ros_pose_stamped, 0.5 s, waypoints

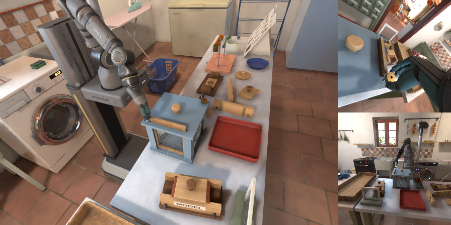R 417 -237 212, 0 0 -100, 72 -69 0, 20, tips 12 22 104, 20 55 106, 5 54 105. Base. Camera 742 -628 659, -36 64 -67, 91 41 -10
pose: {position: {x: 0.4170, y: -0.2373, z: 0.2117}, orientation: {x: 0.920, y: 0.391, z: -0.001, w: 0.001}}
gripper: {position: 0.0198}
thumb: {thumb_x: 0.0125, thumb_y: 0.0219, thumb_z: 0.1045}
index: {index_x: 0.0202, index_y: 0.0550, index_z: 0.1058}
middle: {middle_x: 0.0054, middle_y: 0.0536, middle_z: 0.1050}
base: {forward: 0.0000, left: 0.0000, turn_left: 0.000}

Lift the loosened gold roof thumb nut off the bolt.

pose: {position: {x: 0.4175, y: -0.2376, z: 0.2202}, orientation: {x: 0.920, y: 0.391, z: -0.001, w: 0.001}}
gripper: {position: 0.0044}
thumb: {thumb_x: 0.0145, thumb_y: 0.0349, thumb_z: 0.1005}
index: {index_x: 0.0191, index_y: 0.0478, index_z: 0.1039}
middle: {middle_x: 0.0054, middle_y: 0.0486, middle_z: 0.1030}
